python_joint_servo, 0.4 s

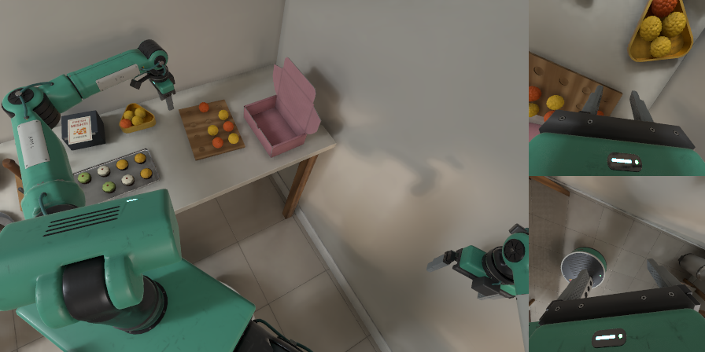R joints 0 109 10 106 111 -94 18, 448 -529 1123, 0 0 -100, 0 -100 0, 110. L joints 88 64 -88 82 -91 89 -4, 627 504 944, 0 0 -100, 37 93 0, 51. Torso joints 603. Base. Camera 79 -161 1785, 48 19 -86, 50 -86 9
right.servo_j([0.005, 1.902, 0.178, 1.847, 1.940, -1.647, 0.319])
right.gripper.move(0.110)
left.servo_j([1.529, 1.112, -1.535, 1.428, -1.590, 1.559, -0.061])
left.gripper.move(0.051)
torso.move(0.603)
base.move(0.000, 0.000, 0.000)

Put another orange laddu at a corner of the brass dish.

right.servo_j([0.008, 1.900, 0.177, 1.847, 1.940, -1.649, 0.319])
left.servo_j([1.516, 0.884, -1.528, 1.211, -1.606, 1.549, -0.235])
